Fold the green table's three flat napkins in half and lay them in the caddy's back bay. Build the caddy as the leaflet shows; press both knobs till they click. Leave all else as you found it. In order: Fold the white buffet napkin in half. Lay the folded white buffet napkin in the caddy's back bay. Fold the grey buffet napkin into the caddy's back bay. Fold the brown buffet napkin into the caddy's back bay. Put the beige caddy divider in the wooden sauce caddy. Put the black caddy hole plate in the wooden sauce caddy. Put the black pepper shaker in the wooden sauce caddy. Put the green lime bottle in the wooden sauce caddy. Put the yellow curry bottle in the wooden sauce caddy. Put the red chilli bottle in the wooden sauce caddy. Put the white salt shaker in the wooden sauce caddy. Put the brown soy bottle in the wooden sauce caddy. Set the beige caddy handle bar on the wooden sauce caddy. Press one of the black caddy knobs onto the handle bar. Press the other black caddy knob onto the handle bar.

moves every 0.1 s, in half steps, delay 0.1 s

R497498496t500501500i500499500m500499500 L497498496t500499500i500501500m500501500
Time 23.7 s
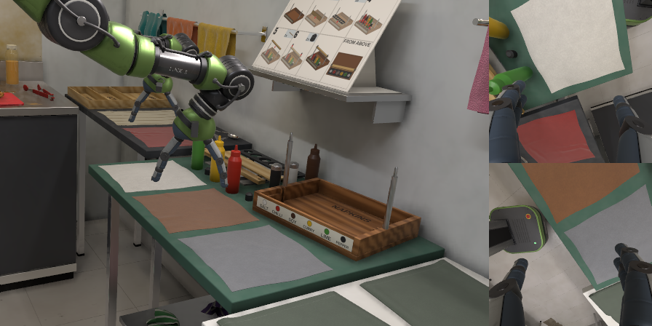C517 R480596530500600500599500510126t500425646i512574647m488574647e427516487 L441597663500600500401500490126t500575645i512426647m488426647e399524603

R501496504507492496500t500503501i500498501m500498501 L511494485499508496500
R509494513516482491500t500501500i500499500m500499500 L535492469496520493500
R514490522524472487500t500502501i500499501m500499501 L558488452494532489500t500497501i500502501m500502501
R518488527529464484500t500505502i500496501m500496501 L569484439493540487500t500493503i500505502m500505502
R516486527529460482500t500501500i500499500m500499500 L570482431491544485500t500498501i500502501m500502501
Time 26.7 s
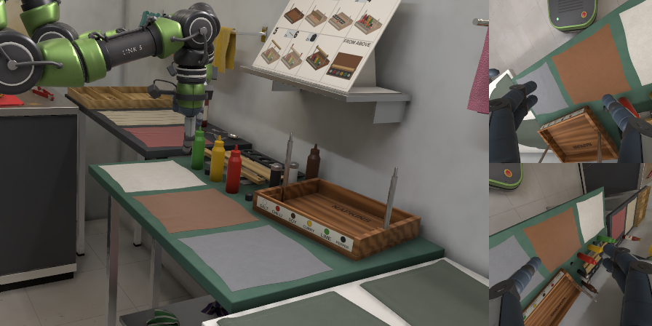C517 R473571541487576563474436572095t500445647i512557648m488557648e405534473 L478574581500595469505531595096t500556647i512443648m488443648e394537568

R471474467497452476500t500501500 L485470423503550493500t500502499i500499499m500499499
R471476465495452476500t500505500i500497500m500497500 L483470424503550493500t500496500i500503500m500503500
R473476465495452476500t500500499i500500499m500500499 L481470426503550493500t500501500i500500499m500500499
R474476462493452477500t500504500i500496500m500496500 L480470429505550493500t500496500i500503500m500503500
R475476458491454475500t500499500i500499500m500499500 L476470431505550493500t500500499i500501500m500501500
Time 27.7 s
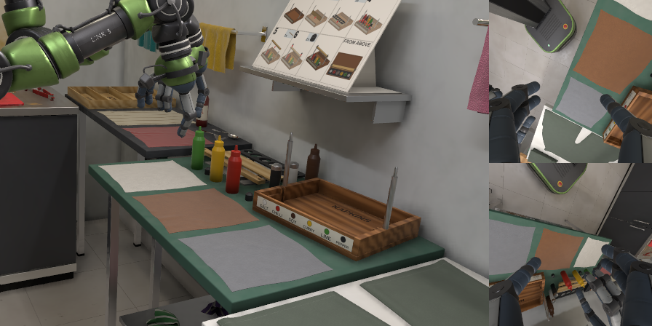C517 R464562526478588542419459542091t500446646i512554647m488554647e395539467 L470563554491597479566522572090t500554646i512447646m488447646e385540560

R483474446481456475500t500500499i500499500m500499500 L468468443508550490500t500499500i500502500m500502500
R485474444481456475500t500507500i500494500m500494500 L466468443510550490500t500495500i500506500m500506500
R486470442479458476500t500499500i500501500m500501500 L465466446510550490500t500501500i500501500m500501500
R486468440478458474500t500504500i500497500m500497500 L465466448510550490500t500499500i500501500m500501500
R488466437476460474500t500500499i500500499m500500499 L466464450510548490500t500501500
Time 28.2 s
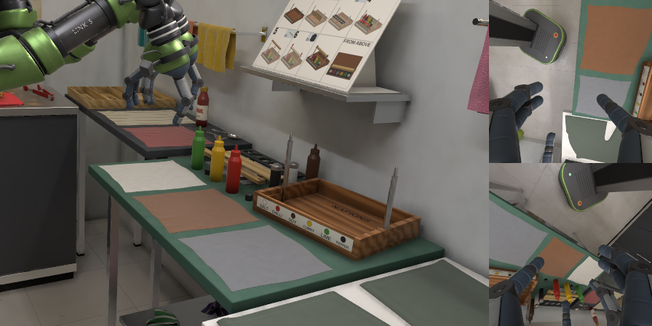C517 R461557515483595525405478520083t500450646i512550647m488550647e390541464 L464557544492599488587513547082t500549646i512451647m488451647e380541558

R489464437475460474500t500504500i500497500m500497500 L466464452510548490500i500501500m500501500
R491464436473460475500t500499500 L464464452512548487500t500498500i500502500m500502500
R493462436473462475500t500499500 L463464456512548487500t500494500i500505500m500505500
R494468448476470480500 L469470465510540488500t500498500i500502500m500502500
R495478466485480487500 L479480478t500501500i500499500m500499500
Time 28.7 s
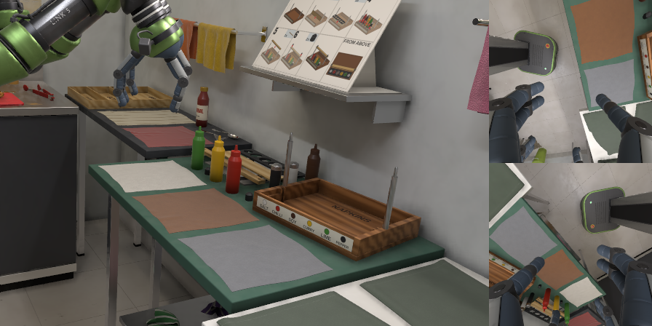C517 R460551502496600505400496496079t500451646i512547647m488547647e384542461 L458550535498600498598503518076t500546646i512454647m488454647e374542557

Li500498500m500498500
Li500499500m500499500
R500498498
hold
hold
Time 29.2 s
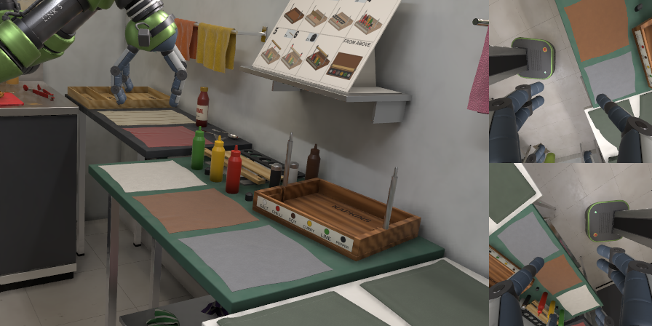C517 R460549499499600500401500490079t500451645i512547647m488547647e383542459 L456549533500600500599500510079t500548646i512453647m488453647e373542557

hold
hold
R494498499 L494498499
hold
hold
hold
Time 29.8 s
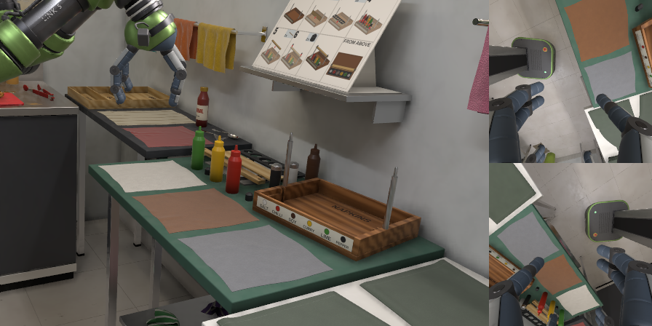C517 R459549499499600500401500490079t500451645i512547647m488547647e382542459 L456549533500600500599500510079t500548646i512453647m488453647e372542557

hold
B501503503
B504511510
B508522519
B511534529
B514545538
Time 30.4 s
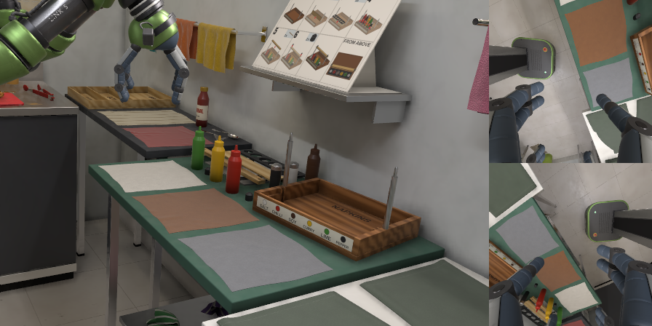C517 R461549507500600501401500486079t500451645i512547647m488547647e385542464 L456548541500600501599500514079t500548646i512453647m488453647e372542562

B516554546
B519560552
B519564556
B520566558
B519567559
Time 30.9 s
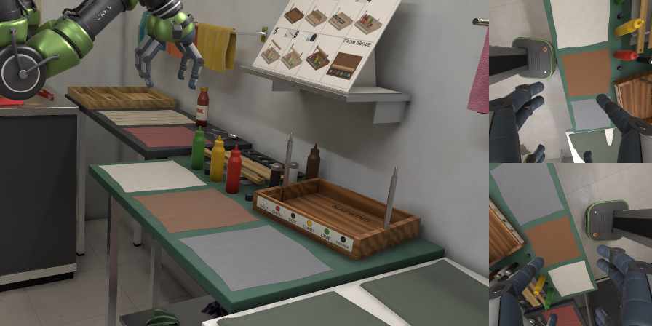C517 R463549560499600500405499469079t500451645i512547647m488547647e395542500 L453549592500600500595500531079t500548646i512453647m488453647e367542594

B519565557
B518561553
B517554548
B515547541
B512537533
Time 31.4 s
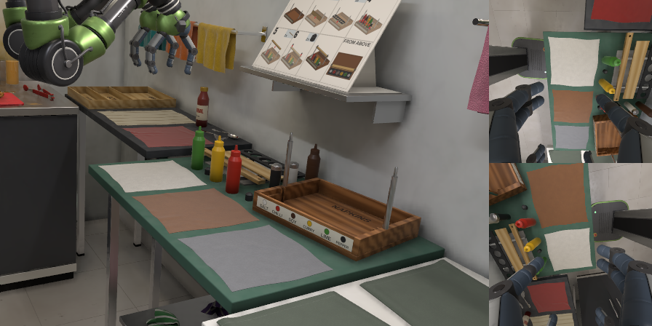C517 R455549613499600500412499452079t500451645i512547647m488547647e400542542 L439549643500600499588500548079t500548646i512453647m488453647e354542629

B509526523
B505514513
hold
hold
hold
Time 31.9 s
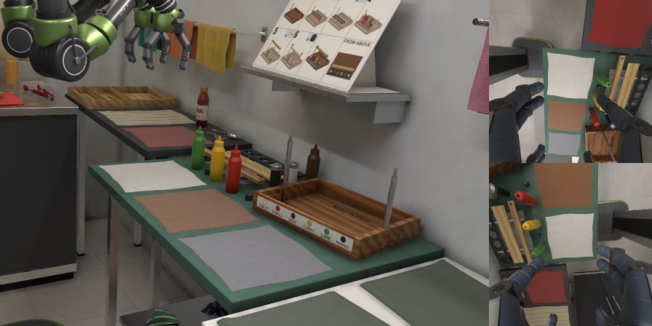C517 R451549629499600500415499447079t500451645i512547647m488547647e399542558 L433549658500600500585500553079t500548646i512453647m488453647e347542642

hold
hold
hold
hold
hold
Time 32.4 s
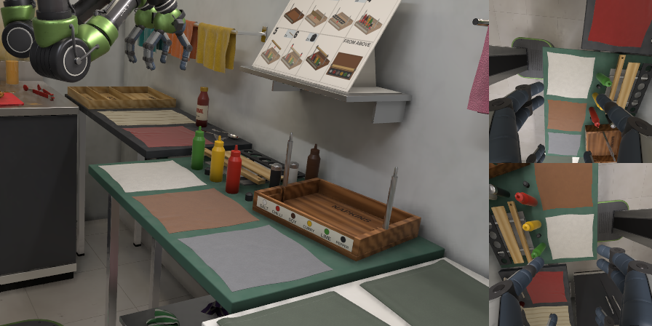C517 R451549628499600500415499447079t500451645i512547647m488547647e400542558 L433549657500600500585500553079t500548646i512453647m488453647e348542641

hold
hold
hold
hold
hold
